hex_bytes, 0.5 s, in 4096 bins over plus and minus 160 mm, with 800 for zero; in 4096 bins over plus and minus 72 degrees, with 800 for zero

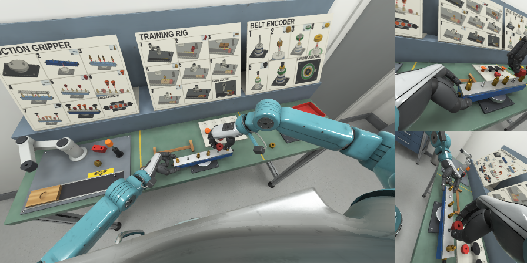R 84 505 292, 0 100 0, -96 0 28, 20, tips 15 27 124, 21 63 125, 4 62 125. L -87 571 248, 76 62 20, 25 -1 -97, 17, tips 16 -25 124, 16 -69 125, 6 -45 63. Base. Head -14 54. Camera 616, 0 81 58, 100 0 0

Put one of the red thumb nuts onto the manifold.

80180381F800800800F157FA7F380080080080080080E80B800800800800800800FCB800800800800800800800800800800800800800800
